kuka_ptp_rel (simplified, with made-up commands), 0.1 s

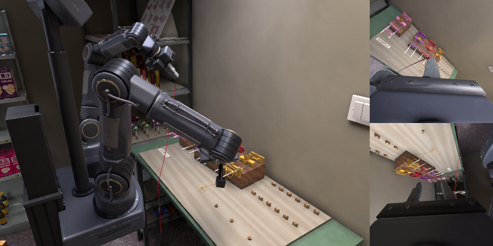R joints 31 1 -11 108 37 76 -120, 368 -318 1082, 37 70 -62, -89 46 -1, 50. L joints -8 15 63 85 -59 89 -76, 401 18 1305, 67 -1 -74, 47 -76 45, 0. Torso joints 518. Base. Camera -88 -937 1522, 45 81 -37, 87 -49 -2

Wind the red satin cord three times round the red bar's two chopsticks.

L: PTP_REL {A1 -3.32, A2 1.68, A3 -0.64, A4 -4.63, A5 -4.97, A6 1.12, A7 -6.27}
